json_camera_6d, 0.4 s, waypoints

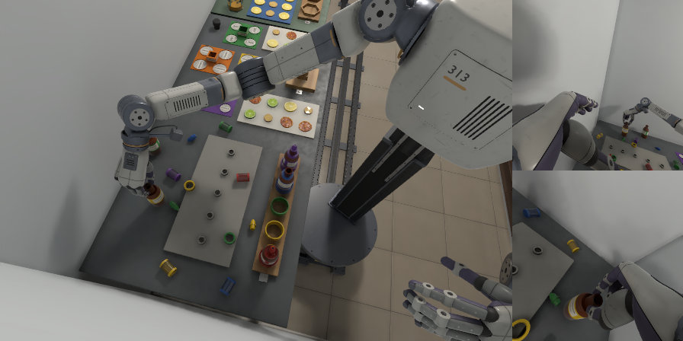R -299 47 785, -5 45 89, -23 86 -45, 8, tips 15 30 124, 16 61 125, 7 44 70, -10 40 61, -21 40 55. L 273 162 434, -60 -34 72, 80 -15 59, 96, tips 15 11 123, 21 -104 125, 4 -104 125, -13 -105 122, -28 -103 103. Base. Camera 860, 5 -45 -89
{"right": {"position": [-0.299, 0.047, 0.785], "rotation": [0.973, 0.224, -0.058, -0.225, 0.863, -0.452], "gripper": 0.008, "thumb": [0.015, 0.030, 0.124], "index": [0.016, 0.061, 0.125], "middle": [0.007, 0.044, 0.070], "ring": [-0.010, 0.040, 0.061], "little": [-0.021, 0.040, 0.055]}, "left": {"position": [0.273, 0.162, 0.434], "rotation": [0.091, -0.926, -0.366, 0.796, -0.153, 0.586], "gripper": 0.096, "thumb": [0.015, 0.011, 0.123], "index": [0.021, -0.104, 0.125], "middle": [0.004, -0.104, 0.125], "ring": [-0.013, -0.105, 0.122], "little": [-0.028, -0.103, 0.103]}, "base": [0.000, 0.000, 0.000]}

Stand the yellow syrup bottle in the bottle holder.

{"right": {"position": [-0.234, 0.046, 0.746], "rotation": [0.959, 0.270, -0.080, -0.277, 0.850, -0.449], "gripper": 0.000, "thumb": [0.016, 0.042, 0.120], "index": [0.017, 0.050, 0.122], "middle": [0.007, 0.044, 0.065], "ring": [-0.010, 0.041, 0.058], "little": [-0.021, 0.041, 0.053]}, "left": {"position": [0.273, 0.162, 0.434], "rotation": [0.091, -0.926, -0.366, 0.796, -0.153, 0.586], "gripper": 0.096, "thumb": [0.015, 0.011, 0.123], "index": [0.021, -0.103, 0.125], "middle": [0.004, -0.105, 0.125], "ring": [-0.013, -0.105, 0.122], "little": [-0.028, -0.103, 0.103]}, "base": [0.000, 0.000, 0.000]}
